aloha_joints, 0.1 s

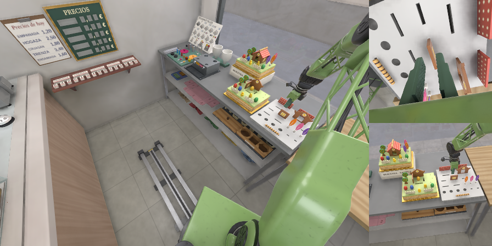R joints 5 48 92 1 40 -66, 930 -74 88, 0 1 -100, 87 -50 0, 21. Torso joints 664. Camera 6 230 760, 54 29 -79, 47 -88 0
[0.086, 0.837, 1.612, 0.009, 0.692, -1.146, 0.20, 0.664]

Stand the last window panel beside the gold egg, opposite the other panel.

[0.101, 0.845, 1.636, -0.004, 0.656, -1.187, 0.20, 0.664]
